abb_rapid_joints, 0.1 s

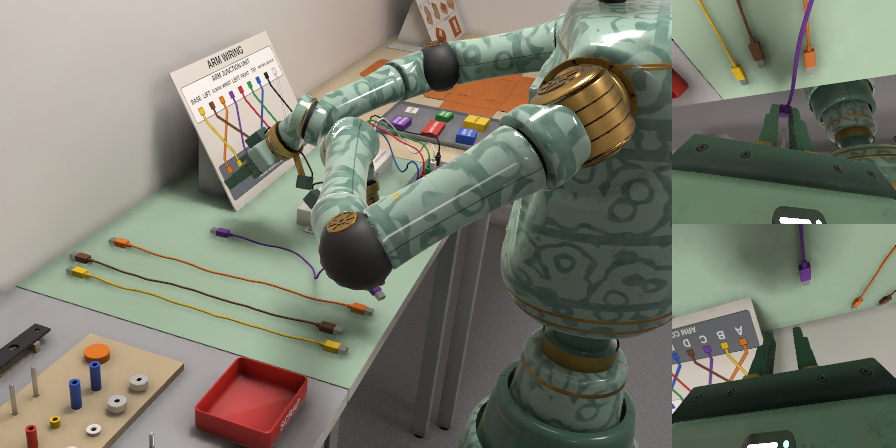R joints 78 7 -93 66 50 -74 100, 670 -29 101, 70 -3 -71, 4 100 -1, 26. L joints 59 40 -72 118 130 -140 -76, 322 183 91, -32 14 -94, -43 -90 1, 15. Torso joints 325. Base. Camera 20 1222 729, 30 -84 -45, -93 -37 7
T_ROB_R: MoveAbsJ [78.3,7.2,-93.2,65.7,49.8,-73.5,100.0], vmax, fine, tool0;
T_ROB_R: g_MoveTo 25.8;
T_ROB_L: MoveAbsJ [59.1,39.9,-72.1,118.1,130.4,-139.7,-76.3], vmax, fine, tool0;
T_ROB_L: g_MoveTo 14.8;
Set_torso [325.1];
Set_base [0.0,0.0,0.0];

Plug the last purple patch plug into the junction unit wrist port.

T_ROB_R: MoveAbsJ [76.1,-0.1,-94.3,54.7,46.8,-68.3,98.1], vmax, fine, tool0;
T_ROB_L: MoveAbsJ [59.0,39.8,-72.2,118.2,130.2,-139.7,-76.1], vmax, fine, tool0;
T_ROB_L: g_MoveTo 0.1;
